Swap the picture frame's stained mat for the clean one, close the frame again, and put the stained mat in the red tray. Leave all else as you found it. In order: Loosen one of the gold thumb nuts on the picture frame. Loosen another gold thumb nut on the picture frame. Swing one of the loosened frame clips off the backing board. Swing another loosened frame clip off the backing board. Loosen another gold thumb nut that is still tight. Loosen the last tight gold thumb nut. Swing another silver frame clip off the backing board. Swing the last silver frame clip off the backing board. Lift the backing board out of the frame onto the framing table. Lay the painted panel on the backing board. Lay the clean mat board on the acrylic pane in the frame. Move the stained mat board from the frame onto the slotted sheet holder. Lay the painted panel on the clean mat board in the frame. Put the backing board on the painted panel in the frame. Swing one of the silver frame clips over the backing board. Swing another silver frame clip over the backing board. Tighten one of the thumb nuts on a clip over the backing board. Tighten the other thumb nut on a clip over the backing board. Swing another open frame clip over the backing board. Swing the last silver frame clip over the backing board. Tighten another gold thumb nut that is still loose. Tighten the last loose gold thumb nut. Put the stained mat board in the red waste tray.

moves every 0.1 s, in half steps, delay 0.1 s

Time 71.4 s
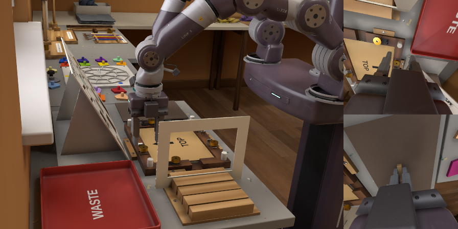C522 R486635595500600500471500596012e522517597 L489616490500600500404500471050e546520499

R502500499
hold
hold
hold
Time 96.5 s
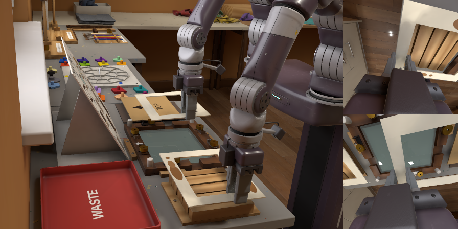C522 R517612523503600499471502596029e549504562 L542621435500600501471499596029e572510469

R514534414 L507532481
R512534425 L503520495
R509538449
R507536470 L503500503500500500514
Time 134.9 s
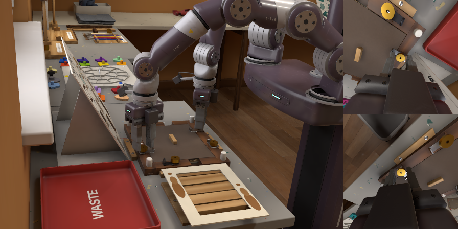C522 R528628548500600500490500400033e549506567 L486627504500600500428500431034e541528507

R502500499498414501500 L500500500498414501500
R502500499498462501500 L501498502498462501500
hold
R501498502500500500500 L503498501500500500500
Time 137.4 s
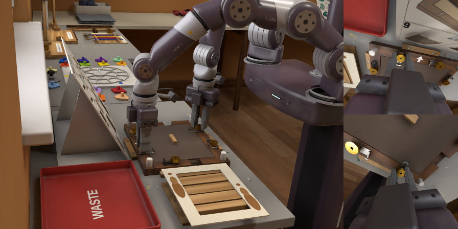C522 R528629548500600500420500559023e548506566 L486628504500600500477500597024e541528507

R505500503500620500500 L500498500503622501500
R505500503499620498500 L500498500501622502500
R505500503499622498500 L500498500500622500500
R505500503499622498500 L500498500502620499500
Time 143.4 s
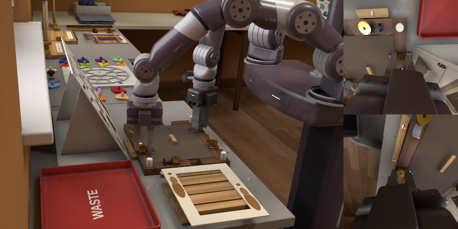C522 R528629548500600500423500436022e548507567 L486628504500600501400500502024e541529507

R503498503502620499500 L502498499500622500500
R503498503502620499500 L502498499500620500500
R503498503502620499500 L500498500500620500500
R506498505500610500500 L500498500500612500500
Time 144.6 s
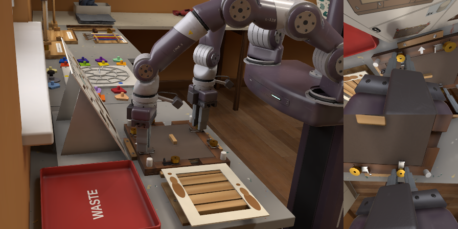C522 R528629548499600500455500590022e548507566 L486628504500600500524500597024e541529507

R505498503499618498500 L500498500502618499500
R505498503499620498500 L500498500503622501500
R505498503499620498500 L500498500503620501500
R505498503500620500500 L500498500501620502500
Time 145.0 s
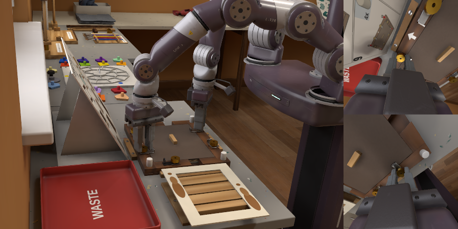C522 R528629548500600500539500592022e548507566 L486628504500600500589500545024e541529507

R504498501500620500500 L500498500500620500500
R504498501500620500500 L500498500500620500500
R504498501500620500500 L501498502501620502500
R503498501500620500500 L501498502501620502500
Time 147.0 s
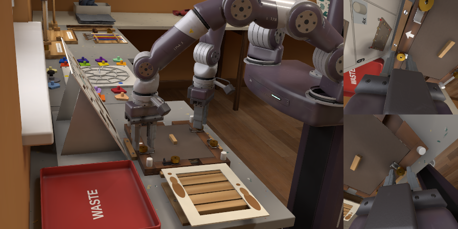C522 R528627548500600500528500596033e549506567 L486627504500600500584500555034e542528507

R502498499500380500500 L503498501497380499500
R502498499500380500500 L501498502500380500500
R500498500500380500500 L500498500500380500500
R500498500500380500500 L502498499500380500500
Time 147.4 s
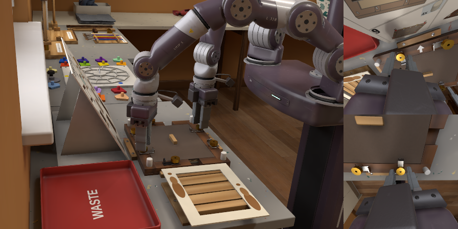C522 R528627548500600500443500582033e549505567 L486627504500600500511500599034e542528507

R503500501500380500500 L503498501500380500500
R503500501500380500500 L503498501498380501500
R503498501500380500500 L503498501498380501500
R500498500500380500500 L502498499500380500500
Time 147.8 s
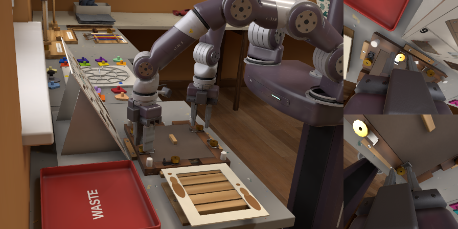C522 R528628548500600500400500508033e549506567 L486627504500600500430500571034e542528507

R502498499500380500500 L500498500500380500500
R502500499498380501500 L500498500500380500500
R503500501498380501500 L503500501498380501500
R501502502501380502500 L503502501498380501500
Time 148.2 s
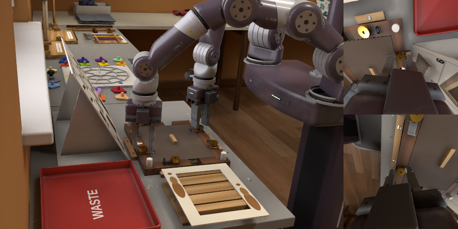C522 R528628548500600500431500428033e549506567 L486627504500600500400500491034e542528507

R501504502501378502500 L503504501498380501500
R502504499500380500500 L502504499500380500500
R502502499500380500500 L500502500500378500500
R503502501500394500500 L501502502498394501500
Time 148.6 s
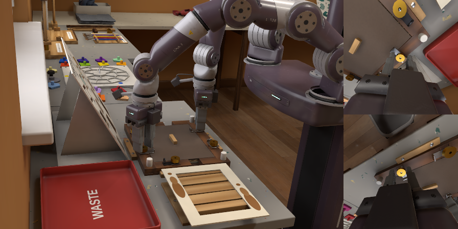C522 R528629548500600500512500401033e548506566 L486628504500600501445501417034e541529507

R503500501500438500500 L503500501498440501500
L503498501500480500500
hold
hold
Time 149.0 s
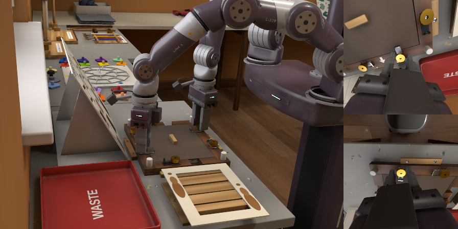C522 R528629548500600500549500413033e548507566 L486628504500600500480500402034e541529507

R501500502500500500467 L502498499498500501466
hold
hold
hold
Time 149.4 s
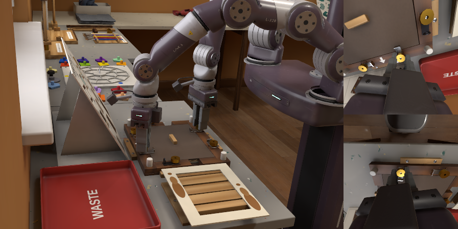C522 R528629548500600500549500413023e548507566 L486628504500600500480500402024e541529507

R503500501500516500500 L503498501500516500500
R503500501500558500500 L503498501500558500500
R503500501500596500500 L503498501502596499500
R501500502500614500500 L502498499502614499500
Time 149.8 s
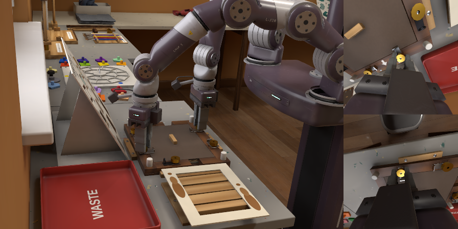C522 R528629548500600500523500403022e548507566 L486628504500600500454500411024e541529507

R501500502500616500500 L502498499502616499500
R501500502500616500500 L502498499502616499500
R501500504500608500500 L502498499500606500500
R501500504500580500500 L502498499500580500500
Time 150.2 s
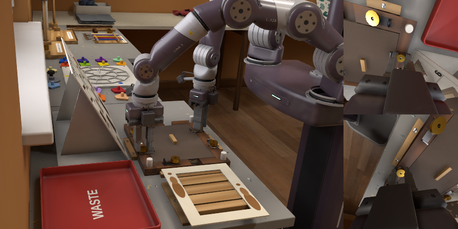C522 R528629548500600500442500418022e548507566 L486628504500600500403500476023e541529507

R501500504500552500500 L500498500500554500500
R501500504502540499500 L500498500500540500500
R501500504502538499500 L500498500500538500500
R503500503502538499500 L500498500500538500500
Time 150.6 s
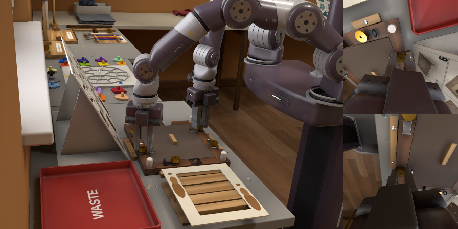C522 R528629547500600499415500448022e548507566 L486628504500600500401500516023e541529507

R503500503502548499500 L500498500500546500500
R503500503502576499500 L500498500500576500500
R503500503500602500500 L500498500500602500500
R503500503500614500500 L500498500501614502500
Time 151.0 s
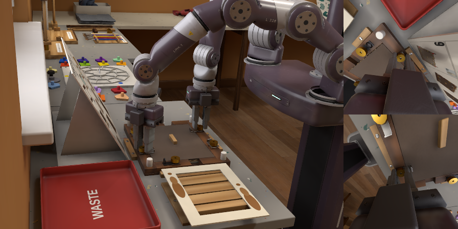C522 R528629547500600500400500492022e548507566 L486628504501600500419500559023e541529507

R504500505502616499500 L500498500501616502500
R504500505502616499500 L500498500501616502500
R504500505501616497500 L500498500500616500500
R505500503499618498500 L500498500500618500500
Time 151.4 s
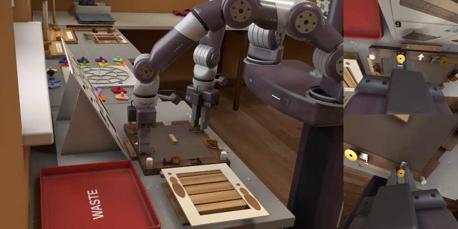C522 R528629548499600500428500570022e548507566 L486628504500600500491500600023e541529507

R505500503500614500500 L500498500502614499500
R505500503500604500500 L500498500503602501500
R505500503499592498500 L500498500501590502500
R505498503499578498500 L501498502500576500500
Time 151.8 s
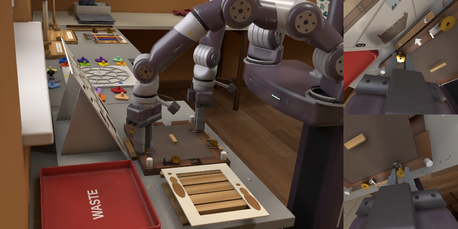C522 R528629548499600500500500600022e548507566 L486628504500600500565500576023e541529507

R505498503499568498500 L501498502500566500500
R505498503500562500500 L501498502501562502500
R503498501500494500500 L503498501500494500500
R501498502500470500500
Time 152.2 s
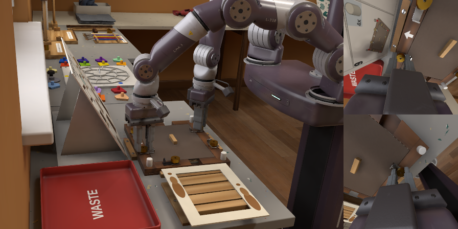C522 R528629548499600500543500590022e548507566 L486628504500600500591500542023e541529507

hold
L503498501500500500500
hold
R502498499500500500500 L503498501500502500500
R502498499500518500500 L503498501500520500500
R502498499500542500500 L503498501500542500500
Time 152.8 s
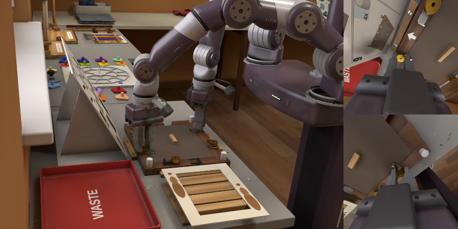C522 R528629548500600500531500595022e548507566 L486628504500600500584500554022e541529507

R503498501500492500500 L503498501500492500500
hold
hold
hold
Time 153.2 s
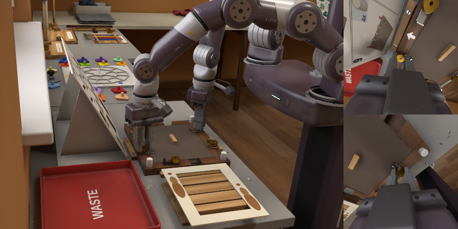C522 R528629548500600500533500594022e548507566 L486628504500600500586500552022e541529507

hold
R503498501500500500514 L502498499500498500514
hold
hold
hold
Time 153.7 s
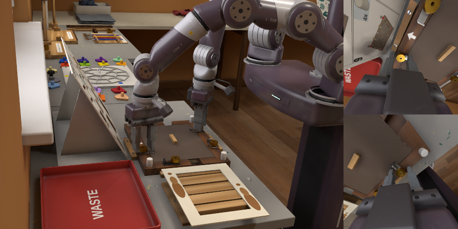C522 R528629548500600500533500594036e548506566 L486628504500600500585500552036e541529507

R500496500 L501496502
R500488500 L503486501
R494476506500504500500 L509474495500502500500
R467464529500524500500 L537462471500506500500
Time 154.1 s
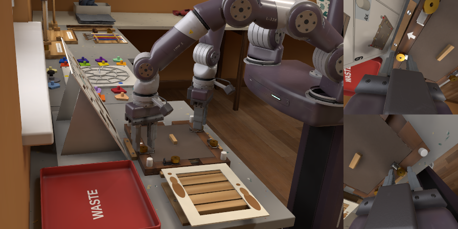C522 R528627548500600500533500594036e548506567 L486627504500600500585500553036e542528507

R438458549500542500500 L567458453500512500500
R410470546500550500500 L595468455500514500500
R394484530501550502500 L610482471500514500500
R385494503503544501500 L617492498499512498500
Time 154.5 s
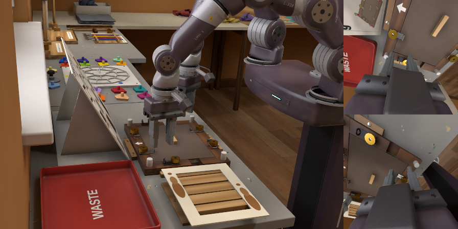C522 R513621556500600499559501581036e544502575 L502620496499600500589500545036e550516503

R382496479503538501491 L619496523499510498491
R387498461501536502500 L616498541499510498500
R394500445501538502500 L608500556499510498500
R417508424501542502500 L588508577501510497500
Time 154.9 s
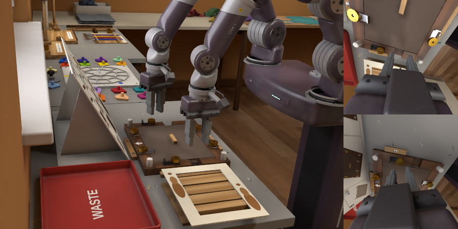C522 R489620551501600500580499561027e533510574 L525619501499600499592501539036e563505505

R442518405499542503500 L561518594501512497500
R473526402499536503500 L530526595501510497500
R495528411499530503500 L507526588502508499500
R505520437499520503500 L499518563502506499500
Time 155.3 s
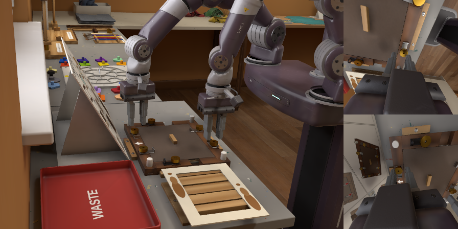C522 R479624532501600501593499536027e526524564 L535624520500600499595500532027e566503515

R507512464499510503500 L500510538
R505504484 L499504517
R503500495
hold
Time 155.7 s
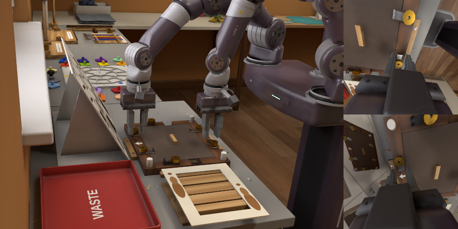C522 R479627525500600500595500530027e526529559 L535626526500600500595500530027e565505521

hold
hold
L501500502
R503502501500502500500 L503504501
R504506501 L503508503500502500500
